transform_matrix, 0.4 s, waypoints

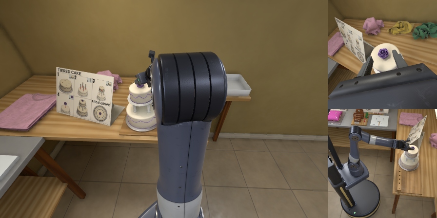R 565 -236 313, 80 -10 -59, -12 -99 0, 58. Base. Camera 5 99 693, 57 -48 -66, -64 -77 0
matrix: 0.582 -0.124 0.804 0.565 -0.072 -0.992 -0.101 -0.236 0.810 0.000 -0.586 0.313; gripper: 0.058
base: 0.000 0.000 0.000

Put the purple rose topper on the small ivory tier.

matrix: 0.583 -0.124 0.803 0.516 -0.073 -0.992 -0.100 -0.229 0.809 0.000 -0.588 0.353
